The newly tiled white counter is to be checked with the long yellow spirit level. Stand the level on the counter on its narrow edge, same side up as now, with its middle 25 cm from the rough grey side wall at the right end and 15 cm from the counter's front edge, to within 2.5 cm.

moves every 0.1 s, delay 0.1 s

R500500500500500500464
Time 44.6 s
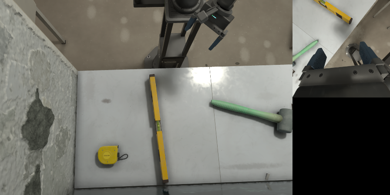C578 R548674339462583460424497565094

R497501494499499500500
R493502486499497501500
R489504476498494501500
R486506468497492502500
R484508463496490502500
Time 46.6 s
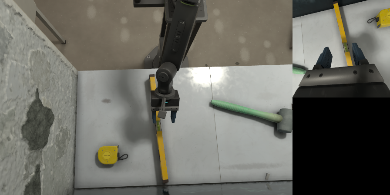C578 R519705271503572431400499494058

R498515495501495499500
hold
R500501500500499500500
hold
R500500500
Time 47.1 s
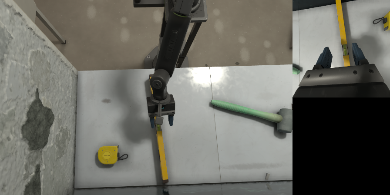C578 R518711269509573432401500487058

R499506497
R497516492501500500500
R497524490502500500500
R497530491503500500500
R497527494
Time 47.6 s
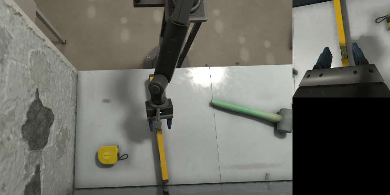C578 R517718266509575434401500487058

R498521496
R500512498
R500506500501500501500
R500501500
R500500500500500500500
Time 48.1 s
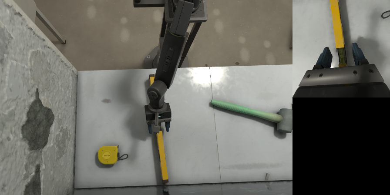C578 R516726265508576435401500487058

hold
hold
R500500500500500500460
R500499500500500500460
R500499500500500500460
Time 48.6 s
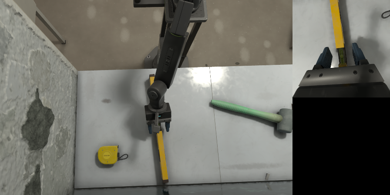C578 R516726265508576435401500487057

R500500500500500500460
R500500500500500500460
R500500500500500500465
hold
hold
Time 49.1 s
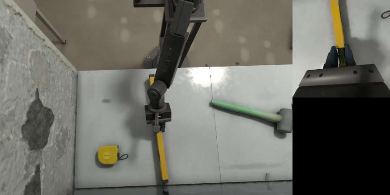C578 R516726265508576435401500487022

hold
R500498500
R500493500501500500500
R500484500
R500475500
R499468501499501500500
R497464502499503500500
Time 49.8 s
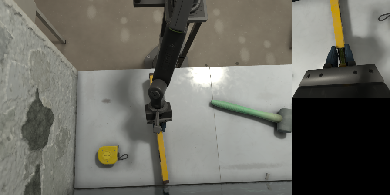C578 R516720265508576436401500487022

R493469506499507500500
R487479511500514500500
R483489515501518500500
R482496516501519500500
R482499517500519500500
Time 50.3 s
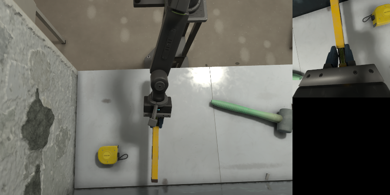C578 R511707269496576435400500506022

R482500517500519500500
R482500517500519500500
R483500517500519500500
R483500517500519500500
R484501517500518500500
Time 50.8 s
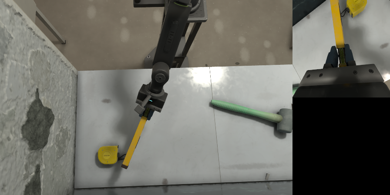C578 R502707278474576441408500540022

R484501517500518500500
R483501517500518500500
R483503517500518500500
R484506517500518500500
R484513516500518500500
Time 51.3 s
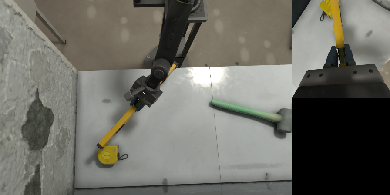C578 R493708286456576453427500568022

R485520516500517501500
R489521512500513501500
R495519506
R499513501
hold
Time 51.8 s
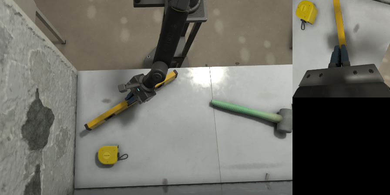C578 R486717293444575465447500585001

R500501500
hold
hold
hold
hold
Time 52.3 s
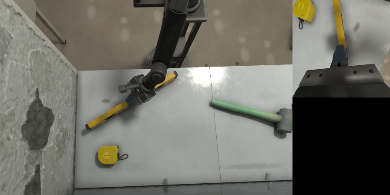C578 R486718293445576465446500584000

hold
R500500500500500500540
R500500500500500500540
R500500500500500500540
R500500500500500500540
R500500500500500500540
R500500500500500500540
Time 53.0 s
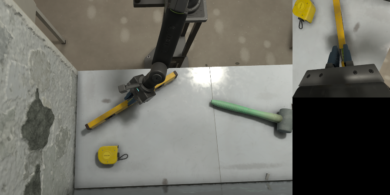C578 R486718293445576465446500584019

R500500500500500500534
hold
hold
hold
hold
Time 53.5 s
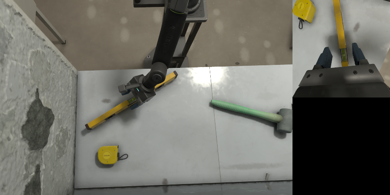C578 R486718293445576465446500584058

hold
R500505500
R499514502501500499500
R499520503501500498500
R499519503
R499514502500500499500
